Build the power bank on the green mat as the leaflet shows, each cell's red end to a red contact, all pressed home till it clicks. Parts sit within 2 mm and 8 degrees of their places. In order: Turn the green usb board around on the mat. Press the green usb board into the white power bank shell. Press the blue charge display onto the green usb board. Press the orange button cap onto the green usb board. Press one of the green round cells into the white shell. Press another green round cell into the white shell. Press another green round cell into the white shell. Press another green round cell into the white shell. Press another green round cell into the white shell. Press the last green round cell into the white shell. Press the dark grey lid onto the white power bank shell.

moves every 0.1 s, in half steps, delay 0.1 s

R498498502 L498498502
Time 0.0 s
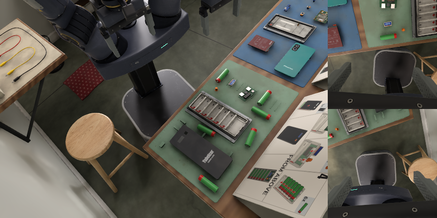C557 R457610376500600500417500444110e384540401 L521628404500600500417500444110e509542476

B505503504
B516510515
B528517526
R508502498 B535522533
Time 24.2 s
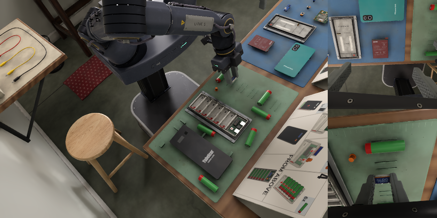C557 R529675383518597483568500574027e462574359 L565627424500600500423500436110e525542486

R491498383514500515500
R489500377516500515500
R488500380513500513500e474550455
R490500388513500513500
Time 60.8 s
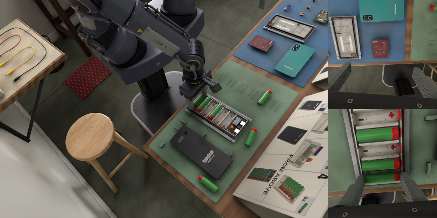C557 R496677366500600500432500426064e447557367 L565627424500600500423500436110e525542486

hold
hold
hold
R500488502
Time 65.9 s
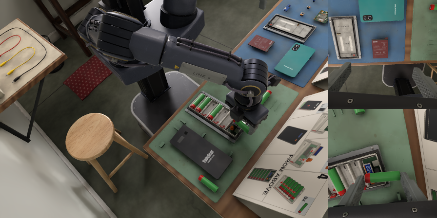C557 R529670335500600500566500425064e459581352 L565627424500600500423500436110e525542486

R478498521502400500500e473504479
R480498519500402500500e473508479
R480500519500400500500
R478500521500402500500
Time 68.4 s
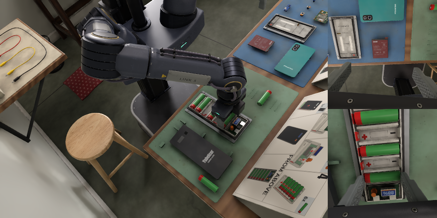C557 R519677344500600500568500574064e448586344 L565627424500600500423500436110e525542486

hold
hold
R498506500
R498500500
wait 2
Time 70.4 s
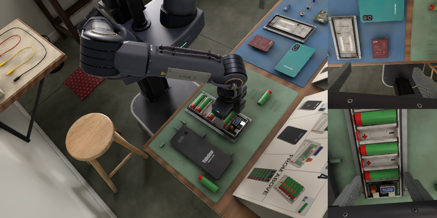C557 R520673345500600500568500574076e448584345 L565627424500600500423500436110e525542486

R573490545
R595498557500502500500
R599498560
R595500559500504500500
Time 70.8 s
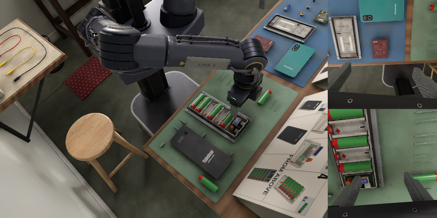C557 R534671353500600500569500573076e460587350 L565627424500600500423500436110e525542486

R585500553
R557502537
R529502520
R510504506
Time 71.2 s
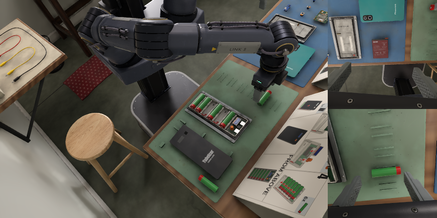C557 R552671364499600500570500572076e476593360 L566628424500600500423500436110e525542486

hold
R498502500
hold
hold
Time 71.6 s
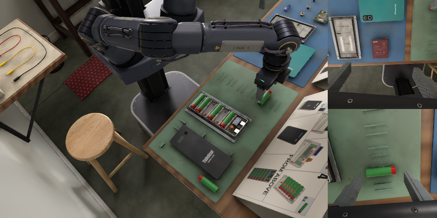C557 R554672365500600500570500572076e478594361 L565627424500600500423500436110e525542486

hold
R498504498
R497512497500496498500
R497524495
R497532497500496500500
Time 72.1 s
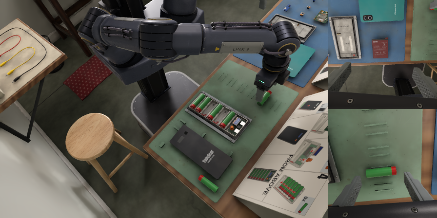C557 R554673364500600500569500572076e478595361 L565627424500600500423500436110e525542486

R498528498
R498518500
hold
hold
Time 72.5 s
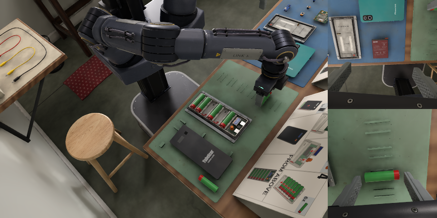C557 R554679364500600500568500574076e478598361 L565627424500600500423500436110e525542486

hold
R498498498500500498477
hold
hold
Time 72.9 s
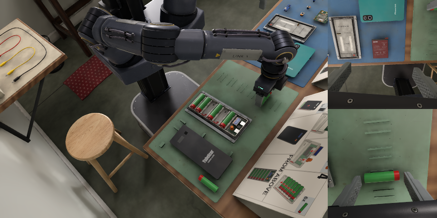C557 R554679364501600500568500574076e478598360 L565627424500600500423500436110e525542486

hold
hold
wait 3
R498486500
R496472501
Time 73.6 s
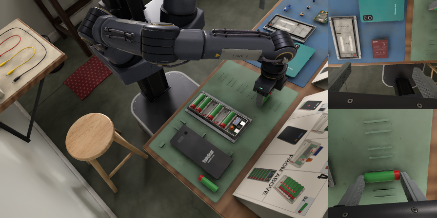C557 R554679364501600500568500574064e478598360 L565627424500600500423500436110e525542486

R494454501500504500500e494484499
R490448500500514500500e489480496
R477462497500542500500
R460484495500570500500
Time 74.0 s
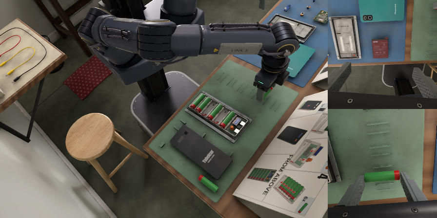C557 R553671364500600500571500571064e476594360 L565628424500600500423500436110e525542486

R448496495500592500500
R443496494500602500500
R441498493500606500500
R441498493502604500500
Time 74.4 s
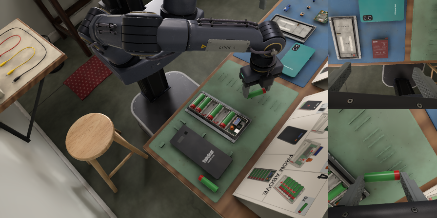C557 R543670363501600499599499516064e469585358 L565627424500600500423500436110e525542486

R441498495502606500500
R443498494500604500500e467462501
R443498494500606502500
R441498493500606500500
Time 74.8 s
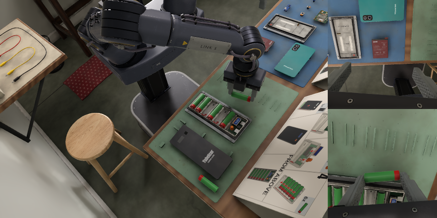C557 R531670361501600499582499442064e461576357 L565627424500600500423500436110e525542486

R441498493500606500500
R441498495502606500500
R443498494502606500500
R443498494500604500500
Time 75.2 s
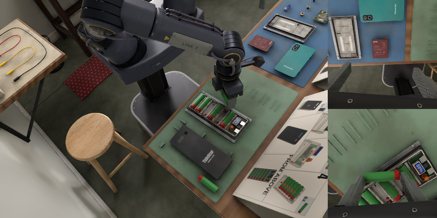C557 R519670359500600500517500401064e454566361 L565627424500600500423500436110e525542486

R445498494500600500500
R450498495500592500500
R462500496500564500500
R479504498500536502500
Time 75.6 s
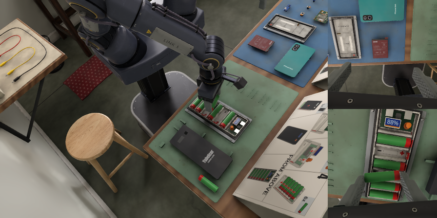C557 R508670358501600500446500416064e449559366 L565627424500600500423500436110e525542486

R490506500500516502500
R496506501
hold
hold
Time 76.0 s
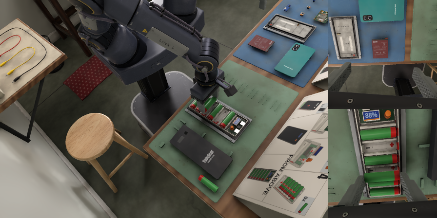C557 R505671357500600500432500427064e449558367 L565627424500600500423500436110e525542486

hold
R498504500
R500512500
R498516500
R498516500500500498500
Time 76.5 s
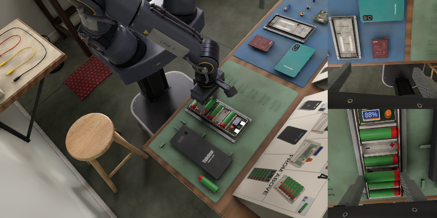C557 R505672357500600500432500426064e450559366 L565627424500600500423500436110e525542486

R498516500
R498518500
R500516500
R500518500
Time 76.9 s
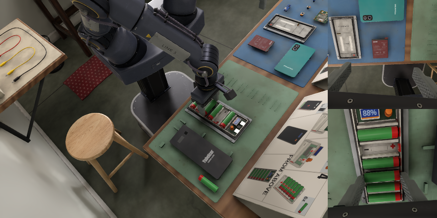C557 R505676357500600500432500426064e451560366 L565627424500600500423500436110e525542486

R500516500
R498514500
hold
R498512500
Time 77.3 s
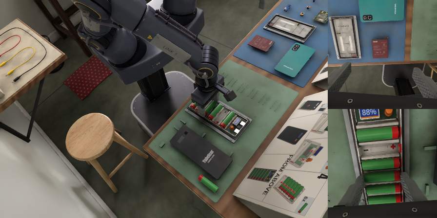C557 R505677357500600499432500426064e452561365 L565627424500600500423500436110e525542486

R498506500
R498500500
hold
hold
hold
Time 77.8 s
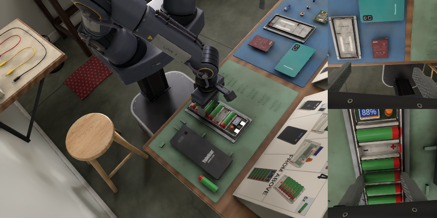C557 R505677357500600500432500426064e452561365 L565627424500600500423500436110e525542486

hold
R498500500500500500512
hold
hold
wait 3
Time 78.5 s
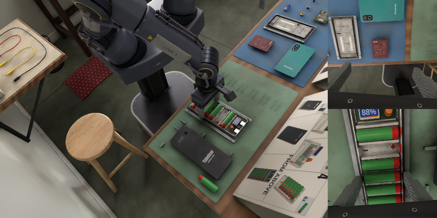C557 R505677357500600500432500426076e452561365 L565627424500600500423500436110e525542486

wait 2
R498488500
R498478500500498500500
R498470492500494500500
R497468478500484500500
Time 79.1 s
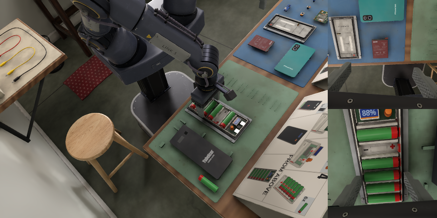C557 R505675357500600500433500426076e451560366 L565627424500600500423500436110e525542486

R492478446500462500500
R490490416500440500500
R487498394500424500500e466544438
R485500387500416500500
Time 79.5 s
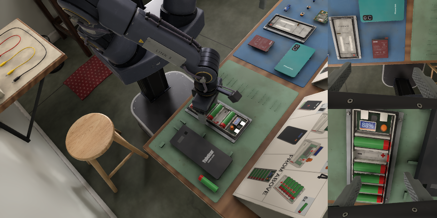C557 R504671346500600500455500411076e446561361 L565627424500600500423500436110e525542486

R484500383500414500500
R486498382500414500500
R486498382500414500500
R487500384500414498500
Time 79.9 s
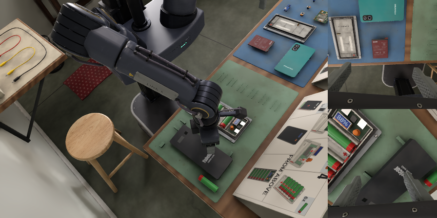C557 R502671321500600500516500401076e439573348 L565627424500600500423500436110e525542486

R486500390498418498500
R487500405498428498500
R491500432498450500500
R497504466498474500500
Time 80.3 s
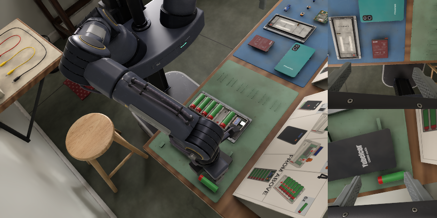C557 R499671297500600500568500427076e438586340 L565627424500600500423500436110e525542486

R500504490
R500502500
R500502502500498500500
hold
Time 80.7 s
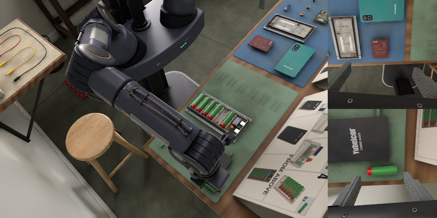C557 R498672293500600500576500435076e439589339 L565627424500600500423500436110e525542486

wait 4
R498498502
hold
hold
R498504502500502500500
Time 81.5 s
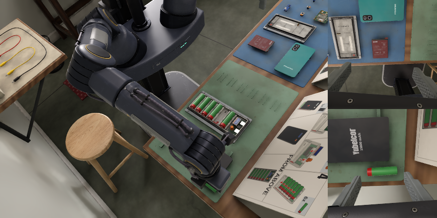C557 R499672293500600500577500436076e439589339 L565627424500600500423500436110e525542486

R498512502
R498524500500502500500
R496532501
R496530501500502500500
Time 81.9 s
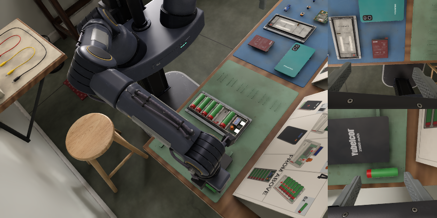C557 R499675293500600500576500435076e440591338 L565627424500600500423500436110e525542486

R498518500
R498506502
R498500502
hold
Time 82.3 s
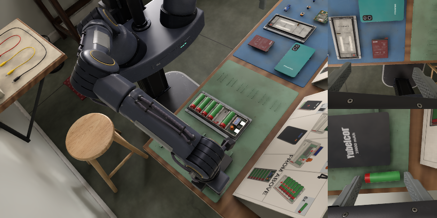C557 R498679293500600500576500434076e440593338 L565627424500600500423500436110e525542486

R498498500498500498477
hold
R498498500500500500500
hold
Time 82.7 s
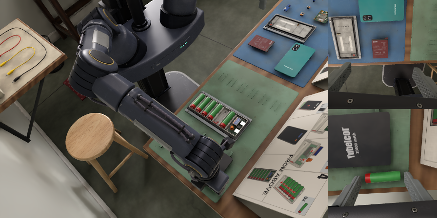C557 R498679293500600499575499434075e440592338 L565627424500600500423500436110e525542486

hold
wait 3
R500486502
R501470504
R502452510500494500500
